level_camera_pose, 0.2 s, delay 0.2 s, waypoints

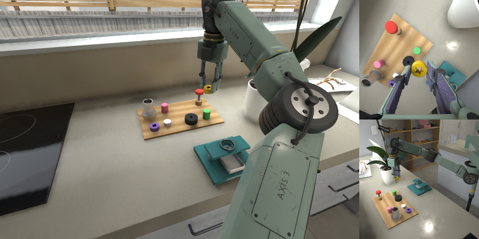R 105 274 568, 1 100 1, 82 0 -57, 36. Base. Head 16 37. Camera 455, 0 61 80, 100 0 0
R526569392501600501582500443036 B500500500 E500500

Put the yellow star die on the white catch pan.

R526569371500600500546500411000
